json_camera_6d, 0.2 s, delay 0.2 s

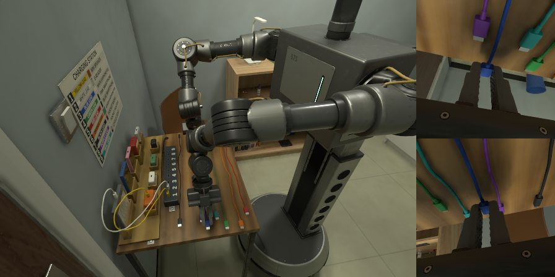R -75 -19 1116, -4 36 93, -99 13 -9, 11. L -4 289 733, 11 98 16, 99 -13 9, 15. Base. Camera 728, -4 -77 -63
{"right": {"position": [-0.075, -0.019, 1.116], "rotation": [0.157, 0.924, -0.349, -0.987, 0.132, -0.093], "gripper": 0.011}, "left": {"position": [-0.004, 0.289, 0.733], "rotation": [-0.111, -0.152, 0.982, 0.988, -0.127, 0.092], "gripper": 0.015}, "base": [0.000, 0.000, 0.000]}

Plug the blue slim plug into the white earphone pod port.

{"right": {"position": [-0.099, -0.077, 1.045], "rotation": [0.016, 0.889, -0.457, -0.998, -0.017, -0.068], "gripper": 0.000}, "left": {"position": [-0.031, 0.220, 0.666], "rotation": [-0.281, -0.251, 0.926, 0.959, -0.118, 0.259], "gripper": 0.000}, "base": [0.000, 0.000, -0.001]}
